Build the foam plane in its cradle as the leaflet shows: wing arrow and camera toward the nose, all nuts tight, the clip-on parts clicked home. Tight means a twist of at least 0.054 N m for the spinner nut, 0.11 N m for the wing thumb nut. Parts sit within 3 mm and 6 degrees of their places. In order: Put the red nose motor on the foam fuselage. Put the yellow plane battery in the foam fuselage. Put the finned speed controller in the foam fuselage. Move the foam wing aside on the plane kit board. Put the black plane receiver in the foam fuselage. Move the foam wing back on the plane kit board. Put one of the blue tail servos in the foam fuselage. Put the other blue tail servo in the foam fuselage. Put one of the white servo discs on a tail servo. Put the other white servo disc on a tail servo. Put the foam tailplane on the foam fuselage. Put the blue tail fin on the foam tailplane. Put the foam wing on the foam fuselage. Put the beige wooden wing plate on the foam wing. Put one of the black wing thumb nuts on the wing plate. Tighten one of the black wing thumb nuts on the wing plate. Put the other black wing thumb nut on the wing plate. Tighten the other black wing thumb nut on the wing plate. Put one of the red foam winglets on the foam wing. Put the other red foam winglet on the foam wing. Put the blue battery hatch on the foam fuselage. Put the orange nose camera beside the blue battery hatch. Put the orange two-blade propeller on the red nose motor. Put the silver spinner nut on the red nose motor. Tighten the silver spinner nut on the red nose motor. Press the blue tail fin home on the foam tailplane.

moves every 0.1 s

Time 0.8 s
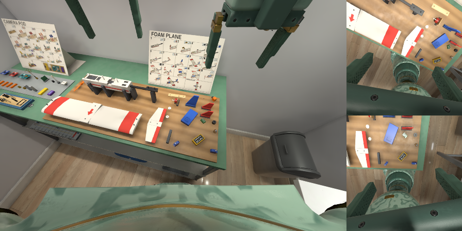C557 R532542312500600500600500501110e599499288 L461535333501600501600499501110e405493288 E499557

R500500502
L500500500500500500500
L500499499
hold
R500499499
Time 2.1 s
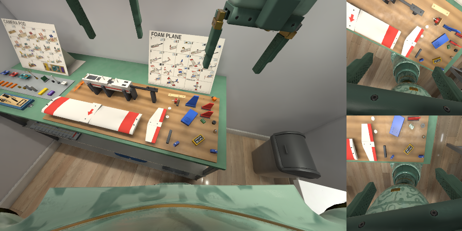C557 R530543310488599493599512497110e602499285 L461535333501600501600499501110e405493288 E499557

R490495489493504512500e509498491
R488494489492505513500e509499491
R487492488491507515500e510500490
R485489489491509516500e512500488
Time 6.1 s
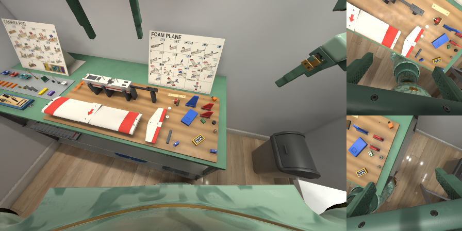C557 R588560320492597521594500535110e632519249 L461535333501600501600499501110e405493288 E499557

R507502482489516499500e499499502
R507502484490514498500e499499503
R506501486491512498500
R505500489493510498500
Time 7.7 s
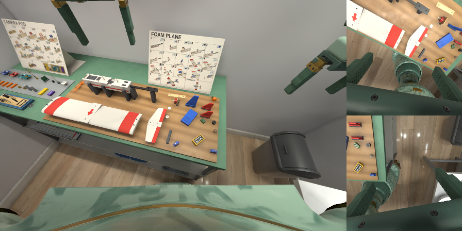C557 R593561309499600500600501502110e632519249 L454539329501600501600499501110e399495286 E499557

L460518478
L455520475499500500500
L453522474
L453522474
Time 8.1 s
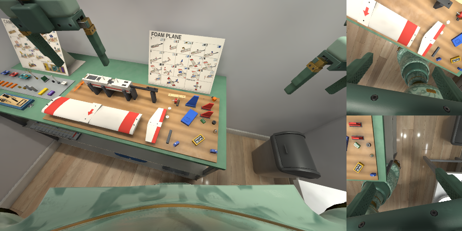C557 R593561309499600500600501502110e632519249 L435547319502600501600498502110e382503275 E499557

L452522474
L453521475
L458519477
L464517480
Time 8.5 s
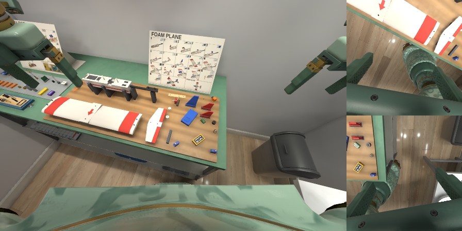C557 R593561309499600500600501502110e632519249 L417556309502600501600498502110e368515260 E499557

L474512485
L483507491
L492503496
hold
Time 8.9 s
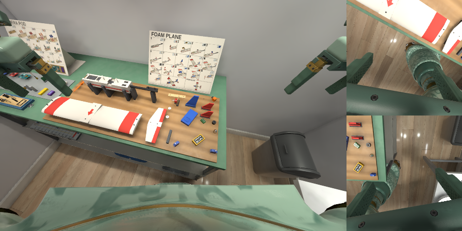C557 R593561309499600500600501502110e632519249 L411559306501600500600499502110e363520253 E499557

hold
hold
E495493
E484476
E472459
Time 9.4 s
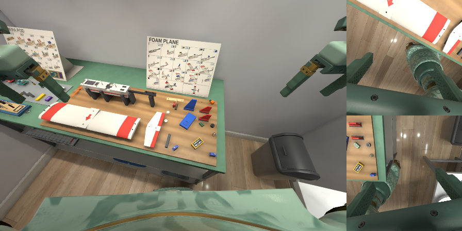C554 R590562312500600500600500505110e631520253 L408560302501600500600499505110e363521248 E497554

E469455
hold
hold
hold
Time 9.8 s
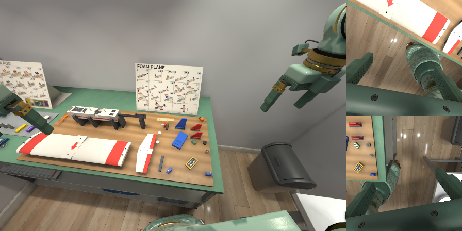C546 R583564318499600500599500514110e629523264 L402562292501600500599499514110e362524234 E492546

hold
hold
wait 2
R494503502500501499460
R487507506500501499460e495498512
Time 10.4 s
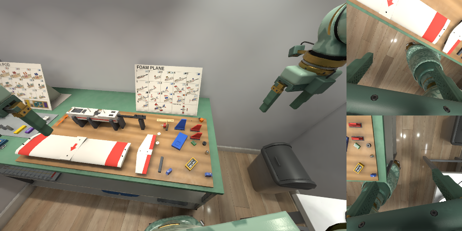C546 R581565319500600500599500514083e628522265 L402562292501600500599499514110e362524234 E492546

R476512511500502500460e491498521
R467518515500503501460e485494528
R458523518500503501466
R452526521500504500500 L499500499
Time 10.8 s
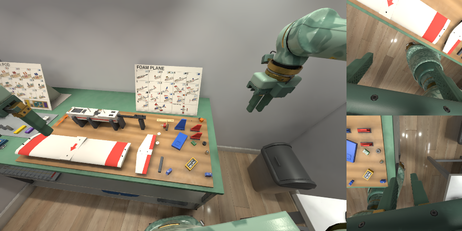C546 R566574326501600499600499510024e622519276 L402562292501600500599499514110e362524234 E492546

R448527523501504500500
R447527523501504501500
R448527523501504502500
R449527523501504501500
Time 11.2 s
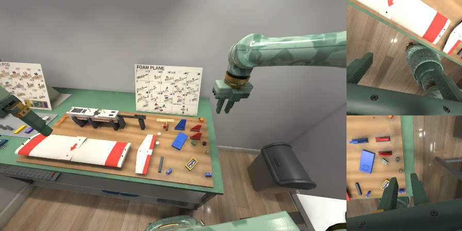C546 R545585336501600499600499503024e605516295 L402562292501600500599499514110e362524233 E492546

R449527523501504501500
R448527523501504501500
R448528523501504501500
R448527523501504501500
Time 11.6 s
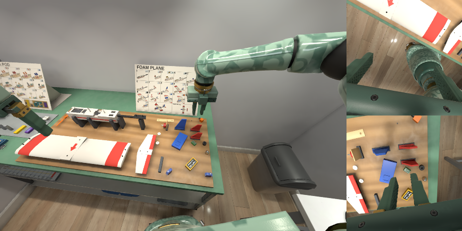C546 R526596344501600499600499498024e584520309 L402562292501600500599499514110e362524233 E492546

R448527524501504501500
R449527524501504501500
R450528523501504501500
R452528522501504500500
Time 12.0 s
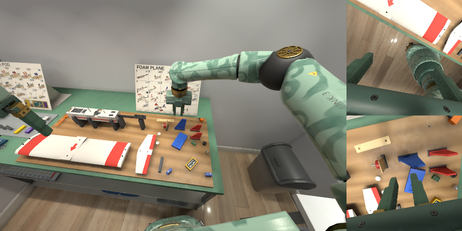C546 R502609355501600498600499492024e560531316 L402562292501600500599499514110e362524233 E492546

R460527519502504500500
R469524515502503501500
R480518510
R489512505
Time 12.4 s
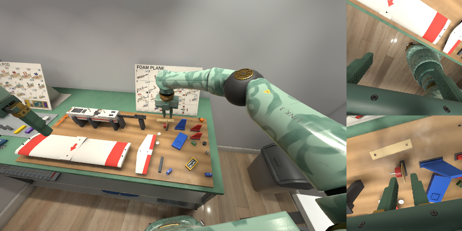C546 R490619361500600499599499489024e542542315 L402563292501600500599499514110e362524233 E492546

R496505503
R500501501501501500500
hold
hold
hold
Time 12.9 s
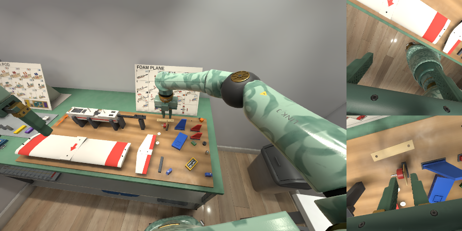C546 R490620361500600500599500488024e540544314 L402563292501600500599499514110e362524233 E492546

R500500500
hold
R500501499
R500502497
R500504494500500499500
R500505493
